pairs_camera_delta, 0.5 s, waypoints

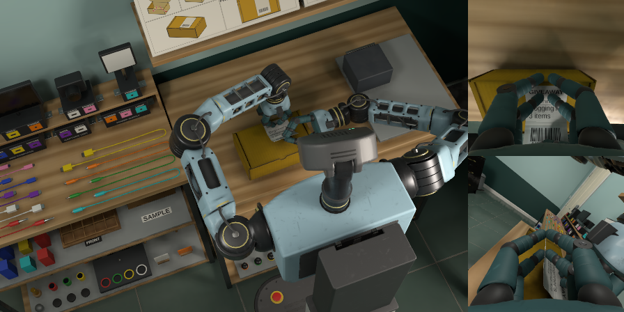R 157 -57 1775, -93 37 -4, -36 -92 -16, 0, tips 18 -7 130, 19 6 131, -19 5 131, -19 -8 131. L 121 -115 1855, 5 41 91, 94 -34 10, 5, tips 19 10 131, 19 -11 131, -19 -11 131, -19 10 131. Base. Camera 2504, -8 -47 -88

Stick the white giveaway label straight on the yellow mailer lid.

R: position x=+0 y=+0 z=+0 thumb thumb_x=+0 thumb_y=+1 thumb_z=-1 index index_x=+0 index_y=-3 index_z=-2 middle middle_x=+0 middle_y=-4 middle_z=-1 ring ring_x=+0 ring_y=+3 ring_z=-2 | L: position x=+1 y=+5 z=+9 rotation rx=+0.2 ry=+0.1 rz=-0.1 grip=-1 thumb thumb_x=+0 thumb_y=+0 thumb_z=+0 index index_x=+0 index_y=+0 index_z=+0 middle middle_x=+0 middle_y=-1 middle_z=+0 ring ring_x=+0 ring_y=+1 ring_z=+0 | base forward=+0 left=+0 turn_left=+0.0
